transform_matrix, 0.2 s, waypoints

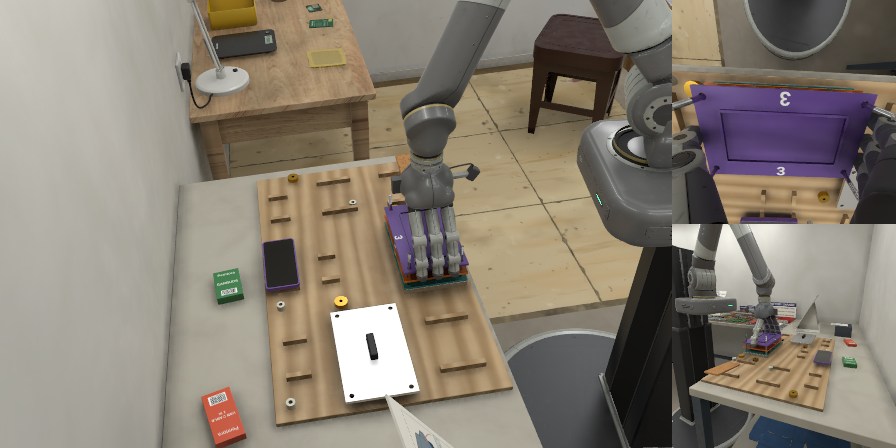R 462 15 66, 1 1 -100, -15 99 1, 152, tips 0 -112 163, 30 108 166, 0 108 166, -30 108 166. Base. Camera 560 1025 966, 6 -76 -65, -100 -2 -7
matrix: -0.989 -0.150 0.006 0.462 -0.150 0.989 0.009 0.015 -0.007 0.008 -1.000 0.066; gripper: 0.152; thumb: 0.000 -0.112 0.163; index: 0.030 0.108 0.166; middle: 0.000 0.108 0.166; ring: -0.030 0.108 0.166
base: 0.000 0.000 0.000

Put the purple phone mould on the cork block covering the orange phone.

matrix: -0.989 -0.150 -0.001 0.462 -0.150 0.989 0.011 0.015 0.000 0.011 -1.000 0.063; thumb: 0.000 -0.101 0.170; index: 0.030 0.103 0.169; middle: 0.000 0.100 0.170; ring: -0.030 0.103 0.169
